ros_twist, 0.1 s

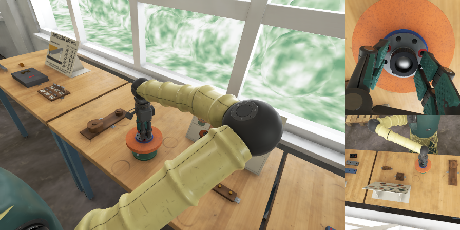R 635 -151 145, 0 0 -100, 72 69 0, 52. Base. Camera 49 -470 760, 75 24 -61, 34 -94 5

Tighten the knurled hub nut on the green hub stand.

twist: {linear: {x: -0.005, y: -0.001, z: 0.006}, angular: {x: 0.00, y: 0.00, z: 0.00}}
gripper: {position: 0.012}
cmd_vel: {linear: {x: 0.000, y: 0.000}, angular: {z: 0.00}}
